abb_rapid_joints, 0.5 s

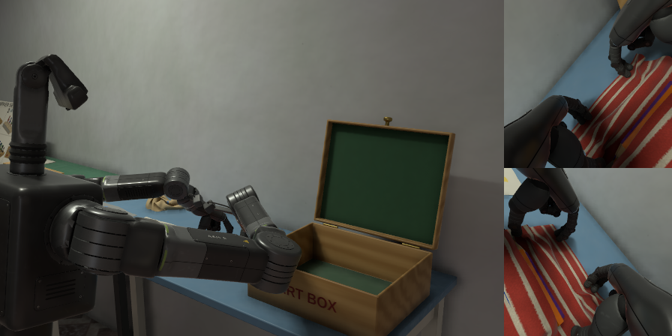R joints 79 29 -72 87 50 -66 37, 625 -79 14, 0 -1 -100, 93 36 0, 61, tips 15 9 124, 24 85 125, 6 85 125, -10 40 66, -21 40 60. L joints 82 27 -74 82 52 -64 35, 639 78 14, -1 0 -100, -93 36 1, 61, tips 15 -8 125, 23 -85 125, 6 -85 125, -10 -41 66, -22 -39 60. Torso joints 173. Base. Camera -420 -942 615, 75 62 -25, 63 -77 -1
T_ROB_R: MoveAbsJ [79.4,28.5,-72.0,86.8,49.7,-65.9,36.9], vmax, fine, tool0;
T_ROB_R: g_MoveTo 61.1;
T_ROB_R: Set_thumb [14.6,8.6,124.3];
T_ROB_R: Set_index [23.8,84.7,124.9];
T_ROB_R: Set_middle [6.2,84.6,124.6];
T_ROB_R: Set_ring [-9.9,40.2,66.3];
T_ROB_R: Set_little [-21.3,39.5,59.6];
T_ROB_L: MoveAbsJ [81.7,27.2,-74.3,82.5,52.4,-63.6,35.3], vmax, fine, tool0;
T_ROB_L: g_MoveTo 61.5;
T_ROB_L: Set_thumb [15.0,-8.4,124.8];
T_ROB_L: Set_index [23.4,-84.9,125.0];
T_ROB_L: Set_middle [6.4,-84.8,124.5];
T_ROB_L: Set_ring [-9.6,-40.6,66.4];
T_ROB_L: Set_little [-21.5,-39.3,60.0];
Set_torso [173.3];
Set_base [0.0,0.0,0.0];

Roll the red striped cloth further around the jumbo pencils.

T_ROB_R: MoveAbsJ [79.3,28.4,-72.2,86.7,49.8,-66.0,36.9], vmax, fine, tool0;
T_ROB_R: g_MoveTo 23.5;
T_ROB_R: Set_thumb [15.3,30.4,122.2];
T_ROB_R: Set_index [23.2,70.2,124.0];
T_ROB_R: Set_middle [6.2,69.3,123.8];
T_ROB_R: Set_ring [-9.9,40.2,61.1];
T_ROB_R: Set_little [-20.3,40.6,55.4];
T_ROB_L: MoveAbsJ [81.5,27.0,-74.4,82.1,52.4,-63.4,35.2], vmax, fine, tool0;
T_ROB_L: g_MoveTo 3.4;
T_ROB_L: Set_thumb [16.9,-40.7,119.8];
T_ROB_L: Set_index [22.3,-60.4,122.9];
T_ROB_L: Set_middle [6.1,-62.1,122.6];
T_ROB_L: Set_ring [-9.6,-40.6,61.6];
T_ROB_L: Set_little [-20.5,-40.3,54.7];
Set_base [-0.1,0.0,0.0];
